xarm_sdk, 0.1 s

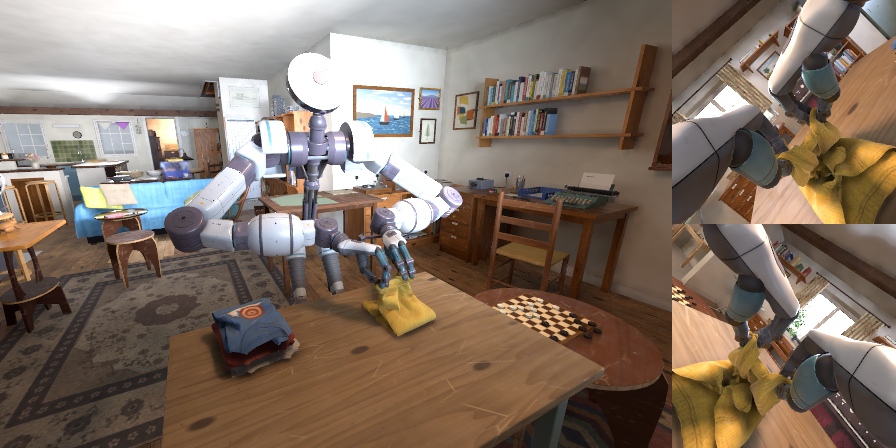R 626 48 880, 57 14 -81, 61 60 52, 0, tips 22 53 151, 30 74 155, 6 71 153. L 599 153 880, 57 13 -81, -81 26 -52, 1, tips 23 -51 151, 29 -74 154, 6 -72 154. Base. Camera 1388 -336 1308, -92 30 -27, 31 95 -2
right.set_servo_cartesian([626.0, 47.8, 879.8, 147.2, 14.8, 125.1])
right.set_gripper_position(0)
right.move_thumb(22.5, 52.5, 150.6)
right.move_index(29.6, 73.7, 154.5)
right.move_middle(5.7, 71.1, 153.3)
left.set_servo_cartesian([598.8, 153.5, 879.6, -147.3, 14.8, -98.4])
left.set_gripper_position(11)
left.move_thumb(23.1, -51.1, 151.2)
left.move_index(29.2, -74.2, 154.4)
left.move_middle(6.3, -71.7, 154.0)
base.move(0.0, 0.0, 0.0)

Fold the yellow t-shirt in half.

right.set_servo_cartesian([614.0, 45.0, 861.3, 146.1, 15.3, 124.8])
right.move_thumb(25.9, 79.4, 137.7)
right.move_index(29.2, 49.9, 144.4)
right.move_middle(6.6, 62.4, 148.9)
left.set_servo_cartesian([587.6, 151.1, 861.4, -145.9, 15.3, -98.1])
left.set_gripper_position(0)
left.move_thumb(25.7, -80.3, 137.4)
left.move_index(29.3, -51.1, 145.1)
left.move_middle(6.7, -61.7, 149.4)
base.move(0.1, 0.0, 0.0)
